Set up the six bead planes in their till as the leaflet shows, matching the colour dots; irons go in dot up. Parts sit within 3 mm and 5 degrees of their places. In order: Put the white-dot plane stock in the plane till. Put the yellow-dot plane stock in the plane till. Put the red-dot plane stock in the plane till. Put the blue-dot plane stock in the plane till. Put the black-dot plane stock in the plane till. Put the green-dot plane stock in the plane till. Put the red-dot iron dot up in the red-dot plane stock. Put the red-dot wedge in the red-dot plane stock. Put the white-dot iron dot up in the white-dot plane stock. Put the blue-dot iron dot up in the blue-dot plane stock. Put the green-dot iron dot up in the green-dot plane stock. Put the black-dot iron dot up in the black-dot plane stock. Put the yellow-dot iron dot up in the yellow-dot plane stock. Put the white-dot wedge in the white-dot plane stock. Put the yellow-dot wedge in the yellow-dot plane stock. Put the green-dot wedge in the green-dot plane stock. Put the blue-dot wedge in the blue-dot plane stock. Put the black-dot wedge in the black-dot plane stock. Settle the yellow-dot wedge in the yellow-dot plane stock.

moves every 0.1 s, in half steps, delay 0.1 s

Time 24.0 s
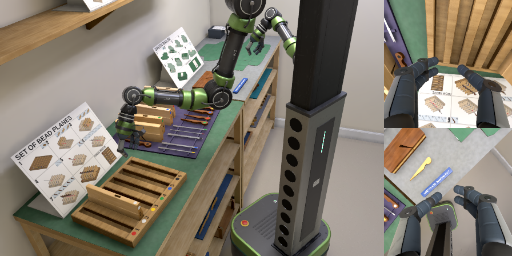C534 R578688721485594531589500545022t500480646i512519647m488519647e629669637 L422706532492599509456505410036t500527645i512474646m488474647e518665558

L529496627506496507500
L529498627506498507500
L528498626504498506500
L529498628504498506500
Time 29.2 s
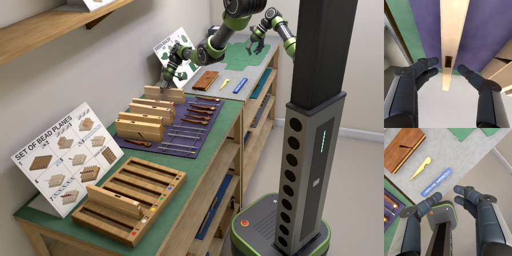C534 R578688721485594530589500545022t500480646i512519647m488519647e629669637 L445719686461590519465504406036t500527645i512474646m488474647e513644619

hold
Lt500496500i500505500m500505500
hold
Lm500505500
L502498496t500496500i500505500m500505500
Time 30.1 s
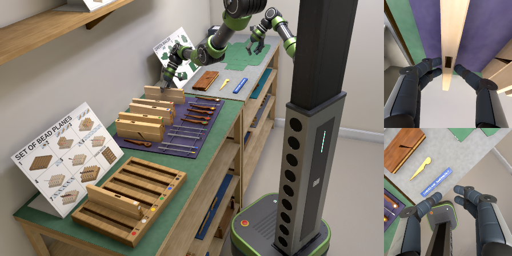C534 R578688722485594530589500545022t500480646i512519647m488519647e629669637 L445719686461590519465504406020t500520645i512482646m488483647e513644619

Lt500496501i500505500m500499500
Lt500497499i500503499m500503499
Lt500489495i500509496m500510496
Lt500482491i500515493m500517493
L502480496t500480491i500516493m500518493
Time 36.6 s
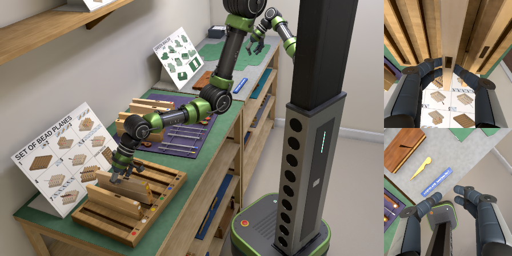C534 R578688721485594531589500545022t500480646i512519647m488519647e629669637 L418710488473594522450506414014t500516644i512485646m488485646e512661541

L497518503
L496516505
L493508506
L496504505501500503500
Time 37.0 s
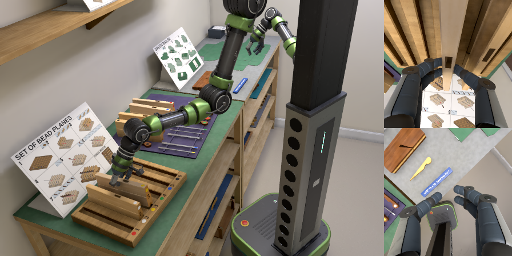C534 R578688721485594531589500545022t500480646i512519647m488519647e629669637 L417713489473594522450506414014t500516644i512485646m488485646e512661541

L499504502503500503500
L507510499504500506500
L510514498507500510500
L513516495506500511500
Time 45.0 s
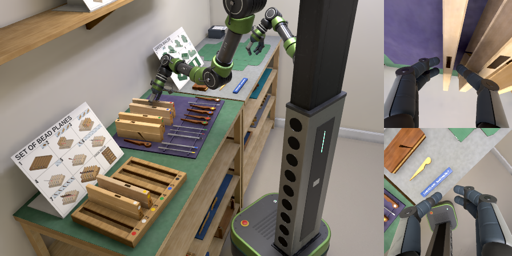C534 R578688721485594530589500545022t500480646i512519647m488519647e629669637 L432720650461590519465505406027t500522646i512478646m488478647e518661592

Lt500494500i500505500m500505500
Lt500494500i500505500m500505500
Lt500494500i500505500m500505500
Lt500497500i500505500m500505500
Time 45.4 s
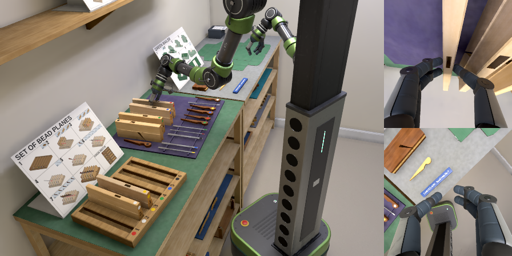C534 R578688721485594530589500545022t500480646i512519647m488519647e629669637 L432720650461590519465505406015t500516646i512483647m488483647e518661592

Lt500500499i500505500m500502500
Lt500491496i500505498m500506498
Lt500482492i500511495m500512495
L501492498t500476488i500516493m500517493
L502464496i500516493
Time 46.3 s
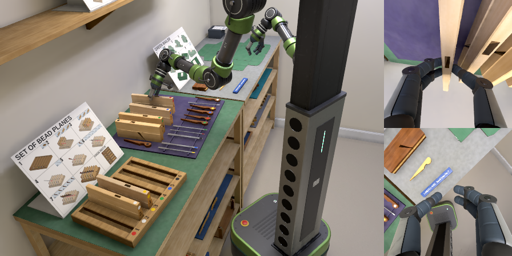C534 R578688721485594530589500545022t500480646i512519647m488519647e629669637 L432710650462590519465505407011t500513645i512485646m488485646e518661592

L522398446503502499500
L533434414503504499500
L543462392503504499500
L548482377503504497500
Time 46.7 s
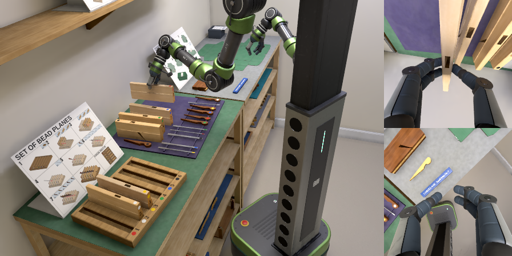C534 R578688722485594530589500545022t500480646i512519647m488519647e629669637 L436691641462590521463506407011t500513645i512485646m488485646e523664584

L549488373
L546492372503504497500
L541494372
L535494371501502498500
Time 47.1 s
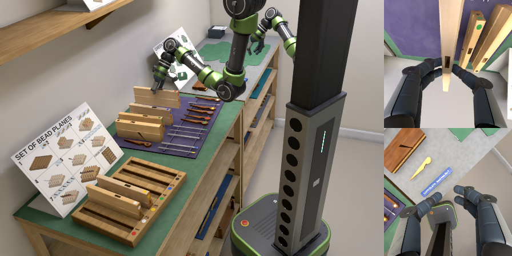C534 R578688721485594530589500545022t500480646i512519647m488519647e629669637 L444689618464590524461509408011t500513645i512485646m488485646e536669569

L529494371499502497500
L519494367499504497500
L511494365497504497500
L502492366496502498500
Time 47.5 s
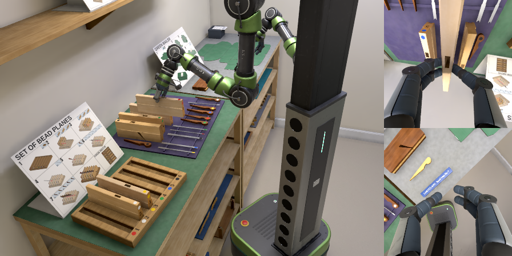C534 R578688721485594530589500545022t500480646i512519647m488519647e629669637 L448688595467591525459510409011t500513645i512485646m488485646e547669561

L493492366496502500500
L485492366493502501500t500480491i500517493
L477492368493504501500
L471490372490502502500
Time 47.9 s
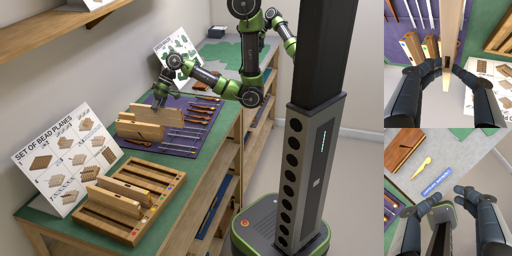C534 R578688721485594530589500545022t500480646i512519647m488519647e629669637 L447688574468592524458509410011t500513645i512485646m488485646e551669562

L464490373490502502500
L457488374488502503500
L453490374488500503500
L452488376488500503500
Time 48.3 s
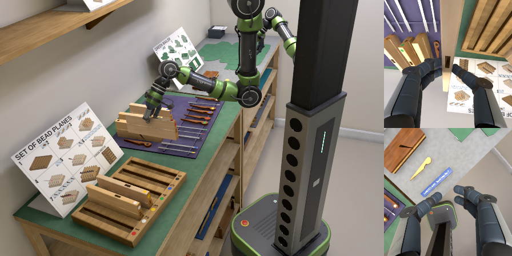C534 R578688721485594530589500545022t500480646i512519647m488519647e629669637 L440686549467593519456503410011t500513645i512485646m488485646e543669563

L451488378487500505500
L449488377487500505500
L449488377487498505500
L449488377489496506500
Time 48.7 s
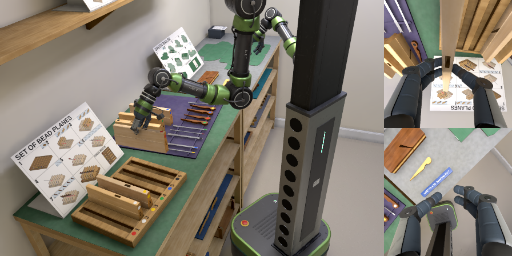C534 R578688721485594530589500545022t500480646i512519647m488519647e629669637 L431685527465593513456495410011t500513645i512485646m488485646e532668559

L451490378489496506500
L451492378489496506500
L449494377489496506500
L448496379491496505500
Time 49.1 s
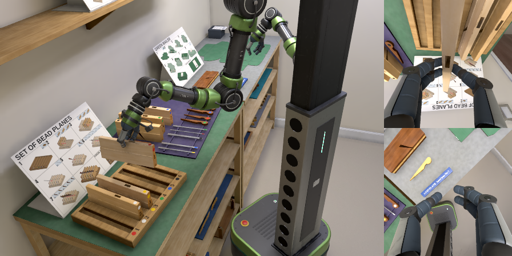C534 R578688721485594530589500545022t500480646i512519647m488519647e629669637 L422684505462592506458489410011t500513645i512485646m488485646e521666552

L448500379495496502500
L451508378500496500500
L453516379505498498500
L456532382515504491500i500518492
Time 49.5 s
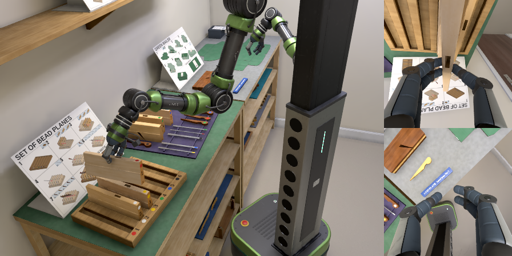C534 R578688721485594530589500545022t500480646i512519647m488519647e629669637 L412686483462592504460487409011t500513645i512485646m488485646e509659540

L459548390522510486500
L468564414525514483500
L479574438524514486500
L489576465
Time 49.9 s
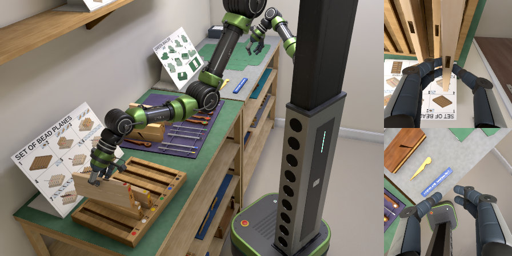C534 R578688721485594531589500545022t500480646i512519647m488519647e629669637 L406696465471594518454502411011t500513645i512485646m488485646e496646523

L495570482
L498546495500502500500
hold
L501500503500500500500
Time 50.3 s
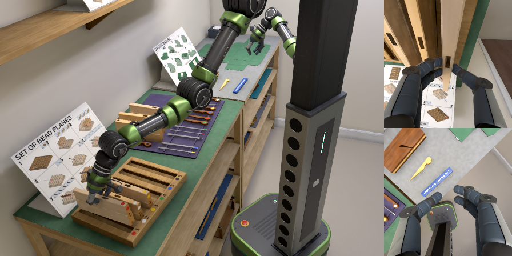C534 R578688721485594531589500545022t500480646i512519647m488519647e629669637 L404707461474594523451508413011t500513645i512485646m488485646e493641519

hold
hold
L503498499
hold
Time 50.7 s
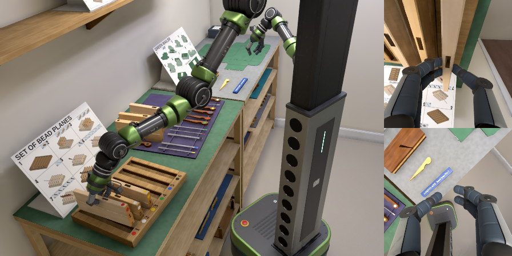C534 R578688721485594531589500545022t500480646i512519647m488519647e629669637 L404708461474594523451508413011t500513645i512485646m488485646e493641519

hold
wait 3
L504494502
L505494502
hold
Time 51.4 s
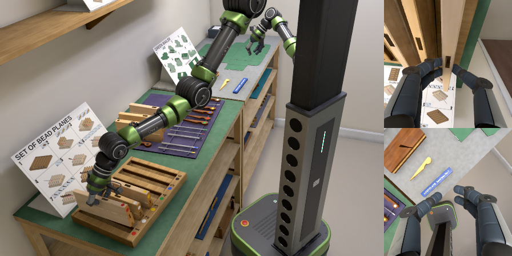C534 R578688721485594531589500545022t500480646i512519647m488519647e629669637 L404708461474594523451508413011t500513645i512485646m488485646e493641519

hold
hold
L501496498497502501500
L496500498495502502500
L496504498
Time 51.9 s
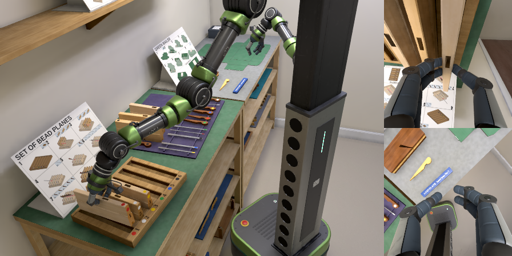C534 R578688721485594531589500545022t500480646i512519647m488519647e629669637 L404708461474594522451507413011t500513645i512485646m488485646e493641520

L500508500
L500510500
L498512504
L498516504
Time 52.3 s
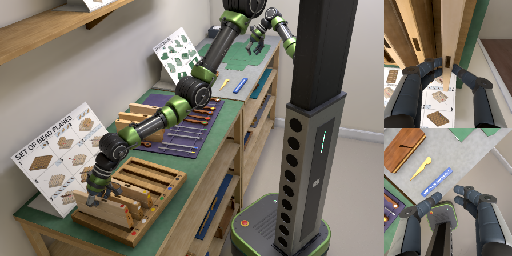C534 R578688721485594531589500545022t500480646i512519647m488519647e629669637 L403710461473594521450505413011t500513645i512485646m488485646e492641520

L498518504
L497514503
L494508504
L496504505
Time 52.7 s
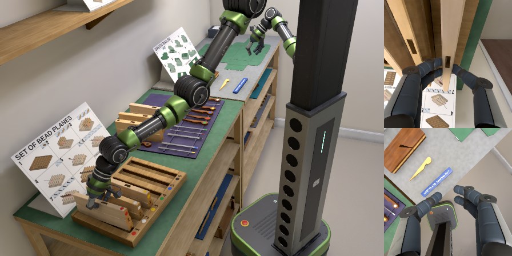C534 R578688721485594531589500545022t500480646i512519647m488519647e629669637 L402713462473594521450505413011t500513645i512485646m488485646e491639519

L499504502501500503500
L504508500503502508500t500481492i500518492
L510514498506500511500
L515518496506500511500
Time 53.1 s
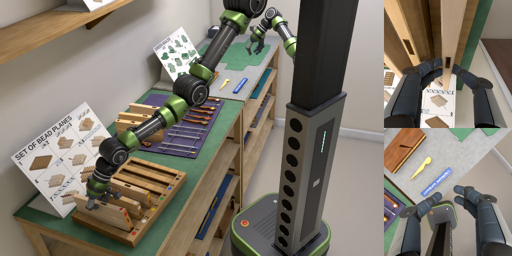C534 R578688721485594531589500545022t500480646i512519647m488519647e629669637 L402714462472594522450505413011t500514645i512485646m488485646e490638518

L515516496507500510500
L512508497
hold
L504498500499500502500
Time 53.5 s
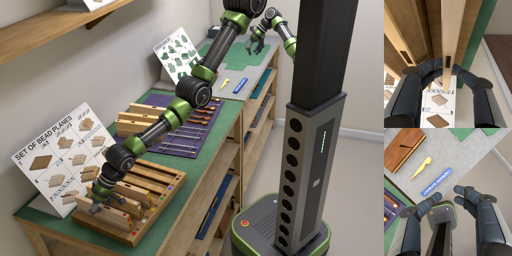C534 R578688721485594531589500545022t500480646i512519647m488519647e629669637 L404717461467591525450505414011t500514645i512486646m488486646e493640518

hold
hold
L504500502t500485494i500514494m500513495
Lt500495498i500505498m500504498
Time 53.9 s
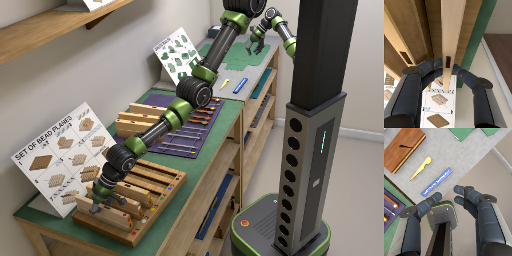C534 R578688721485594531589500545022t500480646i512519647m488519647e629669637 L404717461466591524450504414012t500515645i512485646m488485646e493640518

Lt500501500i500499500m500499500
Lt500502500i500498500m500498500
Lt500503500i500497500m500497500
Lt500504500i500496500m500496500
Lt500507500i500494500m500495500
Li500496500
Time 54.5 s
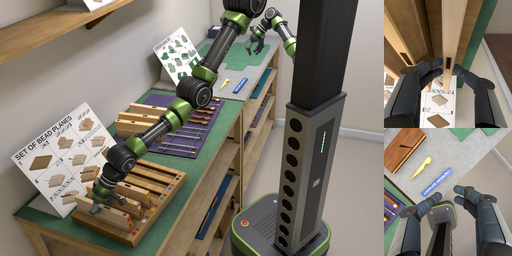C534 R578688721485594531589500545022t500480646i512519647m488519647e629669637 L404718461466591525450505414019t500518645i512482646m488482646e493640518

Lm500497500
Lt500501500
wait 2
L503498499
hold
L503492499
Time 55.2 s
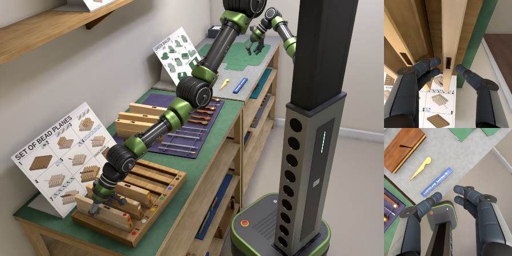C534 R578688721485594531589500545022t500480646i512519647m488519647e629669637 L404718461466591525450505414028t500523646i512478646m488478646e493640518

L503464503
L505434513t500504500i500495500m500495500
L511426549501500498500t500505500
L521438586500498496500i500495500
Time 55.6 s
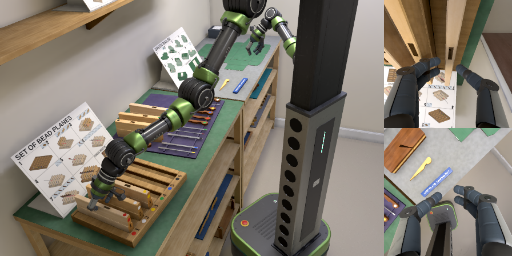C534 R578688721485594531589500545022t500480646i512519647m488519647e629669637 L404709463466591524450505414034t500526646i512475646m488475646e496645522

L526462619501498494500
L527478632501498494500
L527488637501498494500
L527492637500498496500
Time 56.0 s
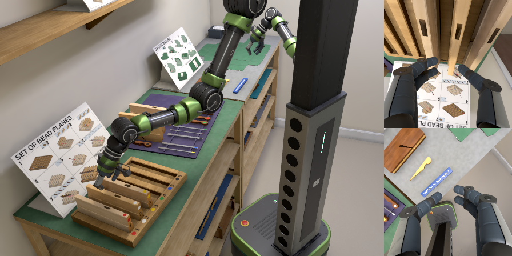C534 R578688721485594531589500545022t500480646i512519647m488519647e629669637 L409704485469592523451506413038t500528646i512473646m488473646e505657537

L528494635500498496500
L530496636500498496500
L530498636498498495500
L528498635
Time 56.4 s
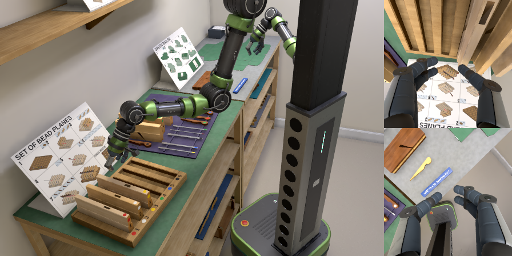C534 R578688721485594531589500545022t500480646i512519647m488519647e629669637 L413703509471593521453506412038t500528646i512473646m488473646e515664549

L528498635497500497500
L529500633499498497500
L529502633500498496500
L529502633500498496500
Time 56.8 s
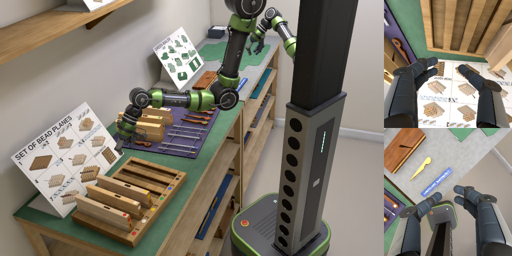C534 R578688721485594531589500545022t500480646i512519647m488519647e629669637 L418703533473594519454505411038t500528646i512473646m488473646e523667558

L529500633498498495500
L528500635
L526500634497498497500
L529500633
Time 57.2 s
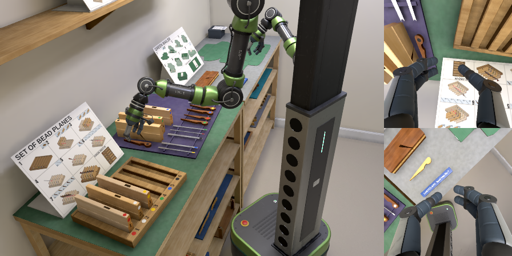C534 R578688721485594531589500545022t500480646i512519647m488519647e629669637 L423704557475595517456504410038t500528646i512473646m488473646e529668563

L527500632498498495500
L527498632
L527498632498498495500
L529498633500498496500
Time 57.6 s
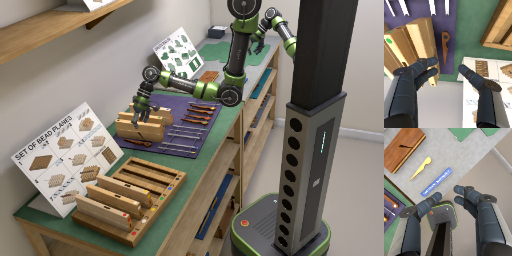C534 R578688721485594531589500545022t500480646i512519647m488519647e629669637 L428704581477596515457504410038t500528646i512473646m488473646e530668567

L528498635500498496500
L528498635500498496500
L527496632498498495500
L527494632498498495500
